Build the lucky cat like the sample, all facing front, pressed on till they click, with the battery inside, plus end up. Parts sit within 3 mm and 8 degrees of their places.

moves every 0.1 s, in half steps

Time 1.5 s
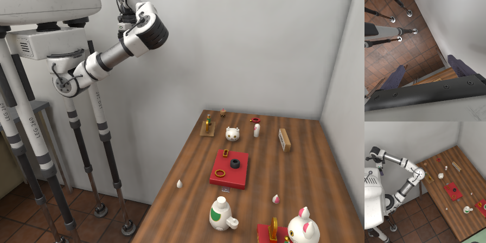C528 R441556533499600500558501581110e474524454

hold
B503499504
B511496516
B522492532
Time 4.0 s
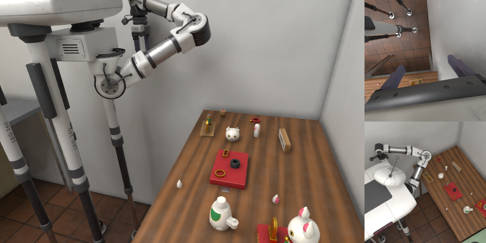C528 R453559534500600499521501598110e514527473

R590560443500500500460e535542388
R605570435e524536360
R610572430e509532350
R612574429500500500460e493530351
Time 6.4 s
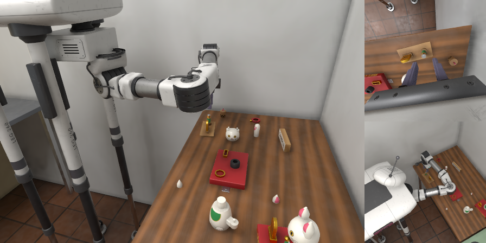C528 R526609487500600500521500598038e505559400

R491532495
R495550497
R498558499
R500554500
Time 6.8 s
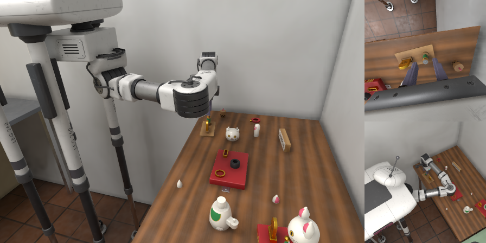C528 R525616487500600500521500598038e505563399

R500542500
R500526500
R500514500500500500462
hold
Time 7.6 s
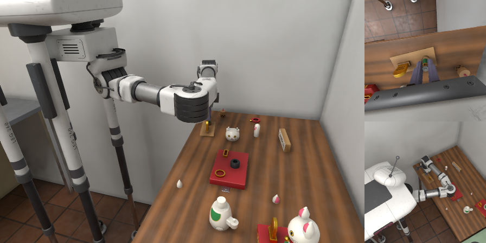C528 R525624487500600500521500598014e505566399

hold
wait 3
R500496500
R500488500
R500464500
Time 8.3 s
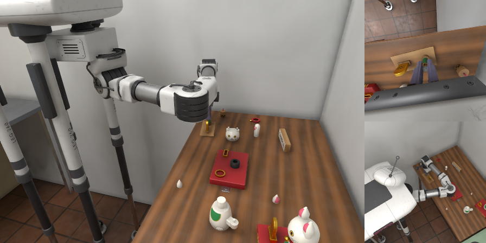C528 R525622487500600500521500598012e505565399

R500440496
R504424479
R507424459e474470471
R513444430e456486450
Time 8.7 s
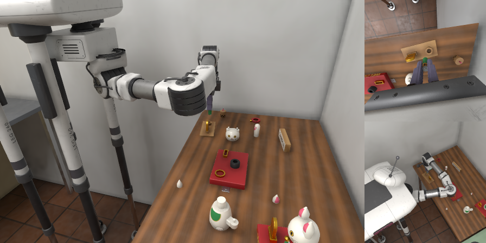C528 R525609483500600500521500598012e502559396

R517468405
R521488385
R522498377
R524500373
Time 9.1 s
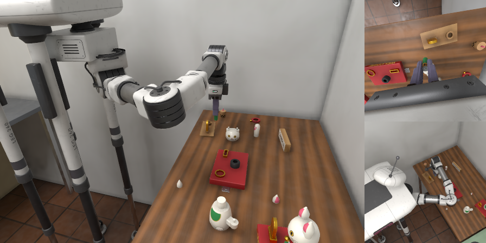C528 R530605458500600501521499598012e487560382

R524500373e410482443
R522500372e414472454
R522500372e422484463
R523500375e436504472
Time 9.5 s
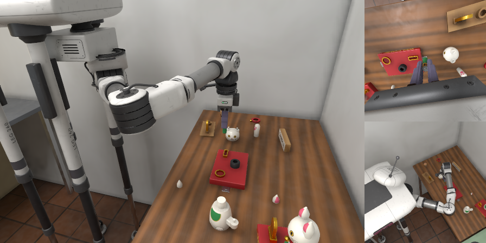C528 R534605432500600501521499598012e470557372

R522500377e444508478
R521500389e455506484
R517502405498500499500e468508488
R511510434
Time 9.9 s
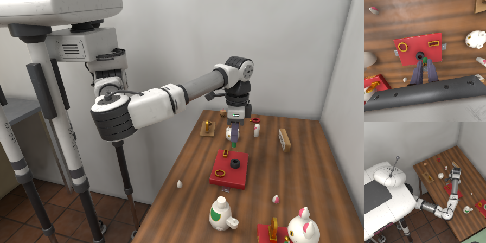C528 R538605411500600501521499598012e460559368

R507522459
R505534482
R503536495
R500528500
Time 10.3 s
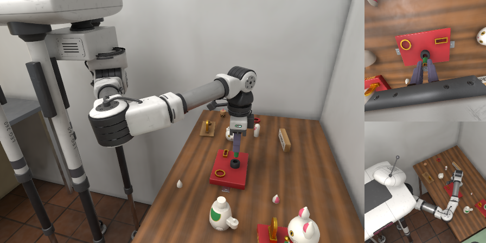C528 R539612407500600500521500598012e459562368

R500514500
hold
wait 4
R497502501
R497506501
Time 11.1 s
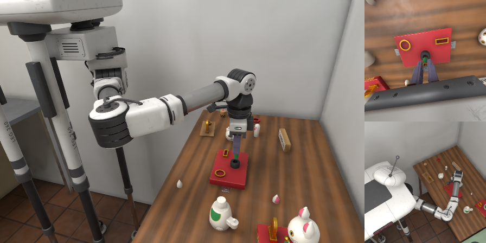C528 R539613407500600500521500598012e458563368

R497516501
R500526500
R500528500
R500526500
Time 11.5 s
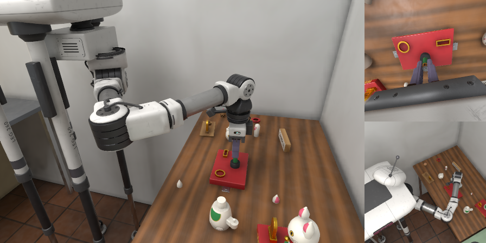C528 R539618407500600500521500598012e458565367

R500520500
R498518499
R498512499
R500506500
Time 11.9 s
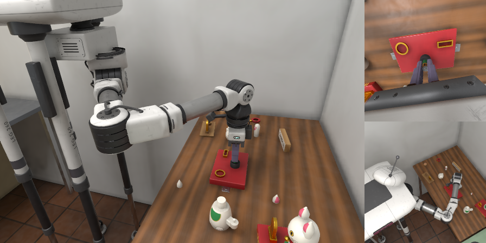C528 R539621407500600500521500598012e458567367

hold
hold
R500502500500500500514
R500500500
R500496500
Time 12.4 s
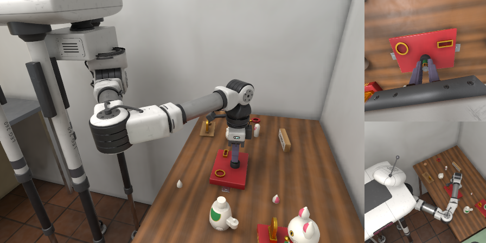C528 R539621407500600500521500598022e458567367

R500488500
R499464502
R500444504
R495444518
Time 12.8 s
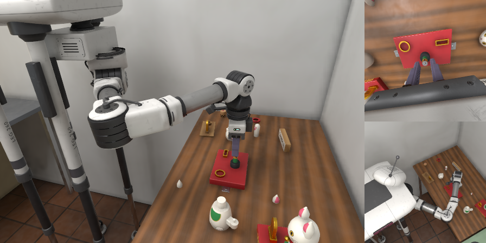C528 R539613408500600500521500598026e458563367

R490460537500500500528
R482480567500498500500
R476494596
R469500619500496500500
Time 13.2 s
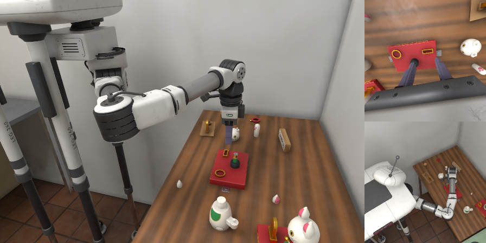C528 R535609420500600500520500598049e462560369

R466500629
R463500634502496501500
R465502635e578498537
R465502630502496501500e584496547
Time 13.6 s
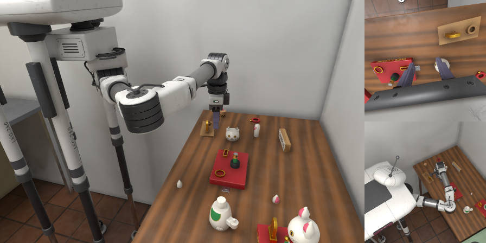C528 R527609450500600500518500598054e475558374

R466504624e584496552
R471512604
R478522579502498501500
R488520546
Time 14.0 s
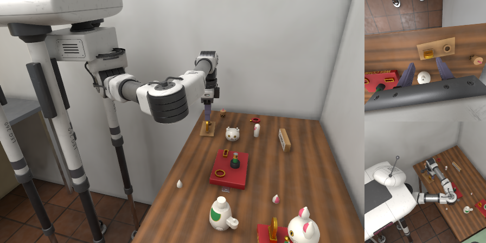C528 R522611468500600500516500599054e490558384

R495512522
hold
hold
hold
R500502500500502500500
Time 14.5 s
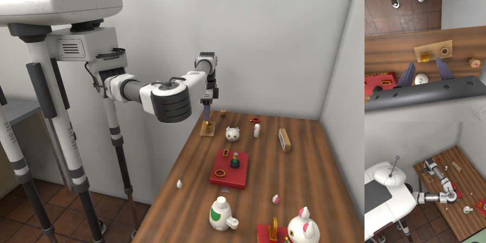C528 R522613471500600500516500599054e492558386

R501504503
R501514503500504500500
R504524502500504500500
R502536501
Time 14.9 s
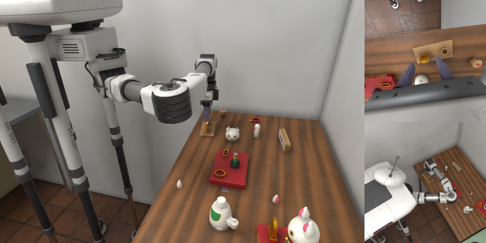C528 R522616471500600500518500598054e492560386

R500544500
R500540500
R500532500
R500518500
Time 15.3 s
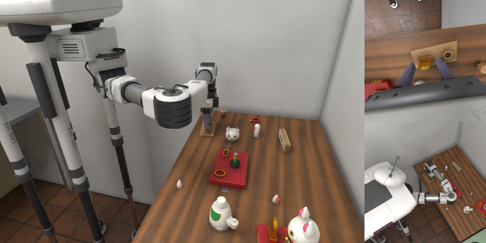C528 R522623471500600500518500598054e493563386

R500508500500500500460
R500502500
hold
hold
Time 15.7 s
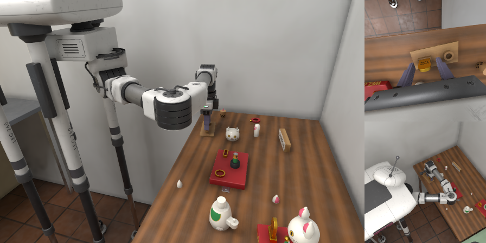C528 R522625471500600500518500598051e493564386

hold
hold
hold
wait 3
R500496500
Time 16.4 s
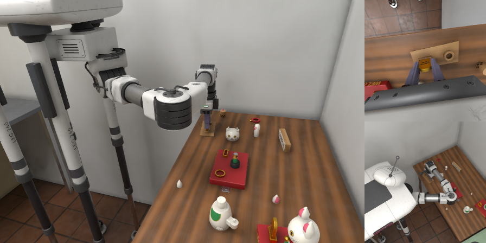C528 R522625471500600500518500598029e493564386

R500490500
R501470498
R500454496
R505454482500502500500
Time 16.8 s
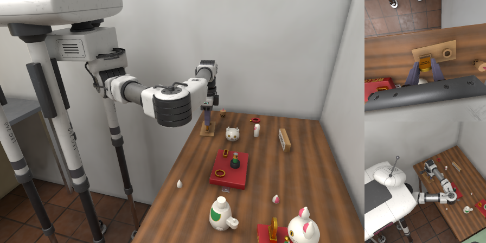C528 R522619471500600500518500598029e492561386

R508466466
R516482438500504500500
R521492414498506499500
R526498396498508499500e428510452
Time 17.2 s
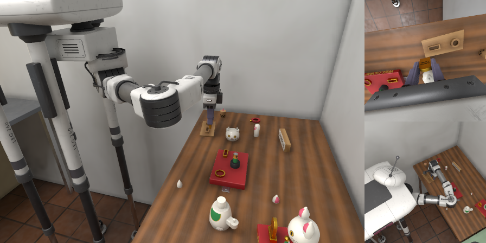C528 R525614460500600500521500598029e484559379

R529500387500508500500
R530502380500508500500
R529500382498508499500
R525500398498506499500
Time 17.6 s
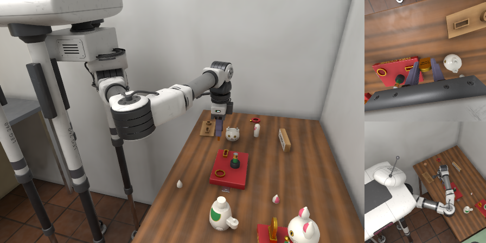C528 R531614436500600500527500596029e468561371

R520500416498506499500
R514502442
R508502466
R505508487
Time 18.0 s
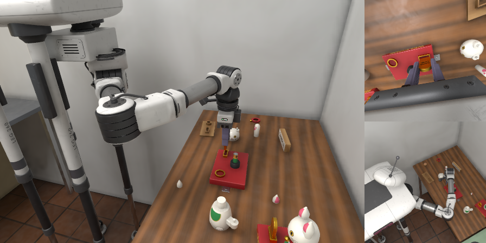C528 R534615423501600500529500596029e462561369

R502514496
R500514500
hold
R500502500
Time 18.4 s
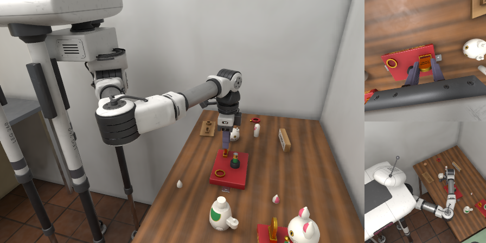C528 R534617423501600500529500596029e462562369

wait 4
R499502502
R499504502
R499510502
R500516500
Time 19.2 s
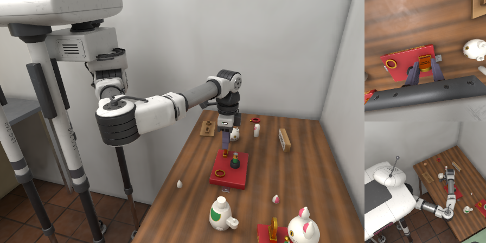C528 R534618423501600500529500596029e462563369

R500518500
R500516500
R500512500
hold
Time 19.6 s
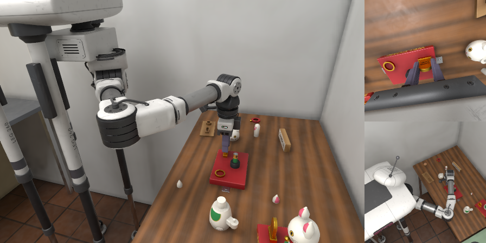C528 R534621423501600500529500596029e462564369

hold
R500504500500502500513
R500502500
hold
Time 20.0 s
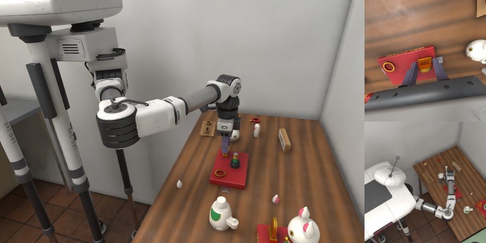C528 R534621423501600500530500595042e462564369

hold
hold
R500496500
R500488500
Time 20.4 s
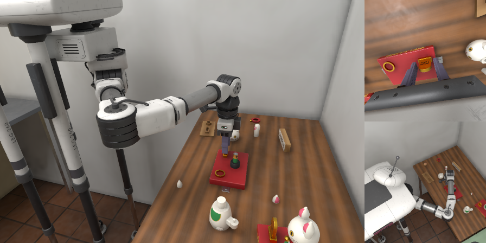C528 R534621423501600500530500595042e462564369

R500466500
R501444503
R502438510
R503448524
